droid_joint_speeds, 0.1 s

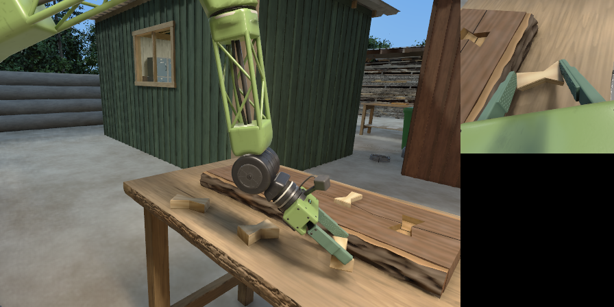R joints 18 59 110 -152 44 -8, 923 -358 923, 61 -53 -59, -64 -76 2, 80. Torso joints 816. Base. Camera 502 -739 1245, 37 90 -25, 93 -38 3

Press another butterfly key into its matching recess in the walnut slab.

[-0.09, -0.18, -0.14, 0.22, -0.61, -0.82, 0.32, -0.001, 0.000, 0.000, 0.00]
